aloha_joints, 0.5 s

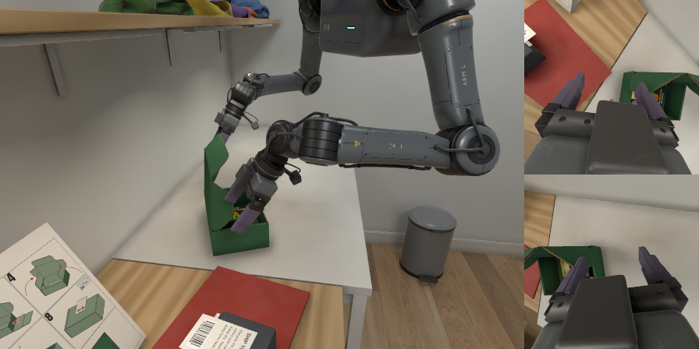R joints -16 31 -10 122 -34 -58 70, 416 -222 195, 55 13 -82, -5 -98 -19, 94. L joints -10 25 -5 117 -49 -56 68, 441 219 195, 53 -19 -83, -7 -98 19, 94. Torso joints 694. Base. Camera 553 844 582, -25 -87 -42, -96 28 -3
[-0.180, 0.437, -0.080, 2.040, -0.848, -0.971, 1.191, 1.00, -0.271, 0.541, -0.182, 2.131, -0.599, -1.013, 1.225, 1.00, 0.694, 0.000, 0.000, 0.000]

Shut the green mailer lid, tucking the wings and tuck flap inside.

[-0.065, 0.379, -0.113, 1.964, -0.900, -1.010, 1.233, 1.00, -0.150, 0.462, -0.186, 2.058, -0.709, -1.051, 1.282, 1.00, 0.694, 0.000, 0.000, 0.000]
